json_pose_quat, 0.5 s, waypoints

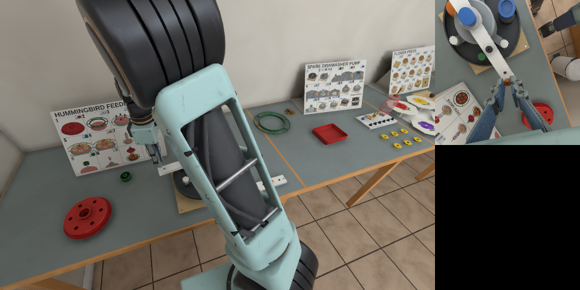R 474 178 215, -1 0 -100, -98 19 1, 15. Base. Camera -3 109 728, 67 -22 -71, -31 -95 0
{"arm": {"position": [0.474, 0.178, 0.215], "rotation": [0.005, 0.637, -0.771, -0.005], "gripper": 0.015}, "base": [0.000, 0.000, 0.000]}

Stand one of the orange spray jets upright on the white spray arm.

{"arm": {"position": [0.476, 0.174, 0.209], "rotation": [0.002, 0.644, -0.765, -0.004], "gripper": 0.000}}
